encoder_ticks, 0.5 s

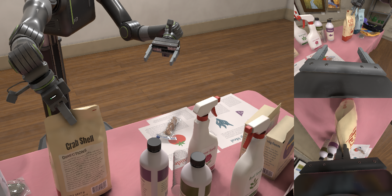R joints 53 71 27 63 -95 -91, 528 -731 1041, 37 17 -91, -71 68 -16, 2. L joints 53 -16 56 64 -74 113, 612 -216 1011, -1 -97 -26, -100 1 1, 99. Torso joints 699. Camera 995 -1343 1562, -31 79 -52, 94 35 -1
2651,2858,2352,2766,962,1009,2,2653,1864,2689,2775,1201,3335,99,699

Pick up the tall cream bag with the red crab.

2662,2872,2371,2771,942,1024,0,2649,1864,2696,2773,1198,3336,99,700
